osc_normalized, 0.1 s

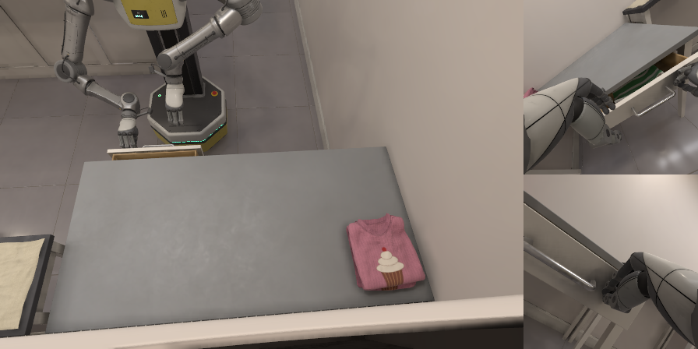R 668 -110 724, 70 0 -71, 71 0 70, 0, tips 17 42 133, 24 53 135, 6 49 132, -12 55 131. L 596 108 863, 2 -5 -100, -100 0 -2, 43, tips 14 -21 134, 25 -81 135, 6 -80 135, -11 -81 131. Base. Camera 1374 390 1844, -44 6 -89, 7 100 3

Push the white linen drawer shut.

[0.036, 0.001, 0.000, 0.000, 0.000, 0.000, 1.00, 0.000, 0.000, 0.000, 0.000, 0.000, 0.000, 0.000, 0.000, 0.000, 0.000, 0.000, 0.000, 0.000, 0.000, 0.000, 0.000, 0.000, 0.000, 0.16, 0.000, 0.000, 0.000, 0.000, 0.000, 0.000, 0.000, 0.000, 0.000, 0.000, 0.000, 0.000, 0.000, 0.000, 0.000]
